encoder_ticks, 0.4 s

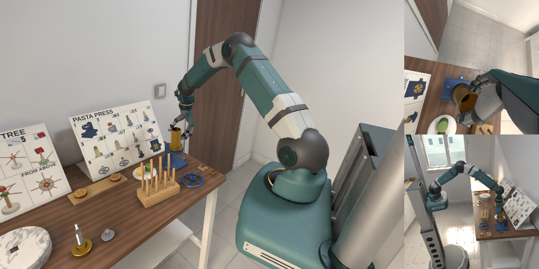R joints 30 49 79 52 107, 604 -276 1045, 44 41 -80, -57 -55 -60, 58, tips 15 9 124, 24 81 125, 6 83 125. Torso joints 792. Base. Camera 77 519 1528, 39 -80 -45, -88 -47 8
2385,2606,2946,2634,3262,58,15,9,124,24,81,125,6,83,125,792,0,0,2048

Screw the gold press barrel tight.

2352,2584,2991,2616,3831,43,16,28,123,23,73,125,6,72,123,791,0,0,2048
